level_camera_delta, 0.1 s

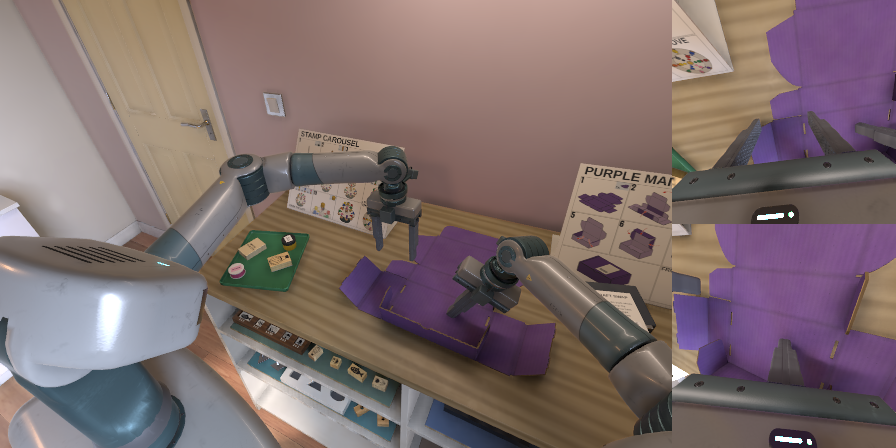R 214 740 555, -35 91 22, 78 41 -46, 0. L 95 677 719, 4 100 -3, 84 -5 -55, 87. Base. Camera 755, -6 62 78, 99 10 0

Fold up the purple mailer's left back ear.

R497520499499500500501 L520535506501499500503 B500500500
